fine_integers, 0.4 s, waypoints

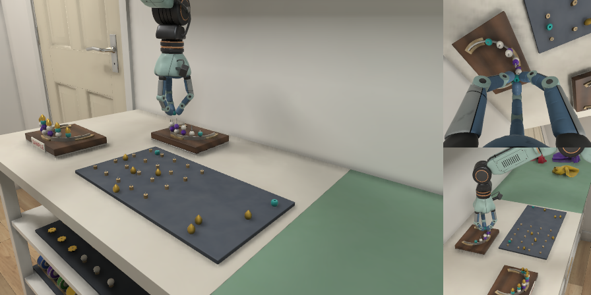R 611 219 100, 0 0 -100, -59 81 0, 10, tips 0 -14 146, 11 6 146, -11 6 146. Base. Camera 57 -415 303, 72 60 -35, 65 -76 4
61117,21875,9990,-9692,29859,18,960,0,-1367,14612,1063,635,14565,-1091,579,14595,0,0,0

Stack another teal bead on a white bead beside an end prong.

62123,24426,8336,-10283,29565,46,0,0,-1168,14495,821,526,14462,-787,462,14415,-12,20,-2
